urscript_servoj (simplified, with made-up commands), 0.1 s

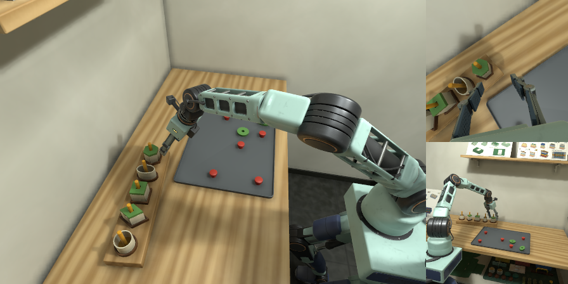R joints -19 49 -48 79 -133 -43 -19, 722 -141 942, 43 -15 -89, -34 -94 0, 74. Torso joints 302. Base. Camera 454 461 1606, 13 -69 -71, -98 -20 1
servoj([-0.3257, 0.8629, -0.8443, 1.3724, -2.3275, -0.7423, -0.3268])
rq_move(118)
set_torso([0.302])
set_base([0.000, 0.000, 0.0000])

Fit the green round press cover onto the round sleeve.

servoj([-0.2409, 0.7492, -0.7722, 1.5329, -2.2946, -0.6868, -0.5845])
set_base([0.000, 0.000, 0.0001])
